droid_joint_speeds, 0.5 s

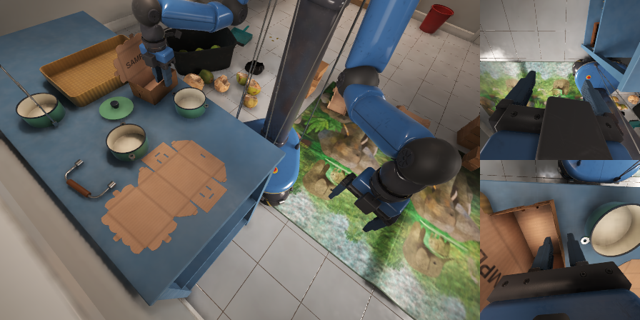R joints 9 -3 112 0 -108 -22, 414 -275 65, 0 0 -100, -23 97 0, 30. L joints 35 11 102 0 -113 -45, 426 441 112, 0 1 -100, -18 -98 0, 93. Torso joints 704. Base. Camera 768 309 593, -46 -27 -85, -64 76 10

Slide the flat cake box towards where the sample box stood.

[-0.32, 0.20, -0.04, 0.01, -0.07, -0.21, 0.68, -0.60, 0.04, -0.11, 0.00, 0.08, -0.26, 0.68, 0.000, 0.000, 0.000, 0.000]
